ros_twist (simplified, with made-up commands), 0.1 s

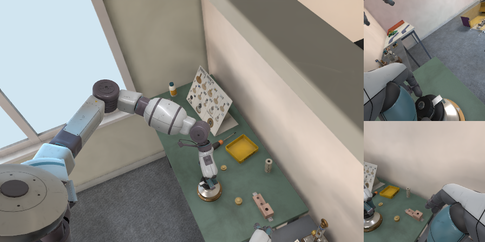R 595 -194 316, -12 46 -88, 97 26 0, 119, tips 21 -14 152, 30 130 154, 6 130 155. L 629 184 108, -1 1 -100, 10 100 1, 30, tips 24 -23 133, 25 -93 135, 9 -54 93. Camera 399 -511 1438, 15 62 -77, 90 -40 -15

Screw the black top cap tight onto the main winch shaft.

right_twist: {linear: {x: 0.000, y: 0.000, z: 0.000}, angular: {x: 0.00, y: 0.00, z: 0.00}}
right_gripper: {position: 0.119}
right_thumb: {thumb_x: 0.000, thumb_y: 0.000, thumb_z: 0.000}
right_index: {index_x: 0.000, index_y: 0.000, index_z: 0.000}
right_middle: {middle_x: 0.000, middle_y: 0.000, middle_z: 0.000}
left_twist: {linear: {x: -0.002, y: 0.011, z: -0.008}, angular: {x: 0.09, y: -0.02, z: 1.12}}
left_gripper: {position: 0.029}
left_thumb: {thumb_x: 0.000, thumb_y: 0.000, thumb_z: 0.000}
left_index: {index_x: 0.000, index_y: 0.000, index_z: 0.000}
left_middle: {middle_x: 0.000, middle_y: 0.000, middle_z: 0.000}
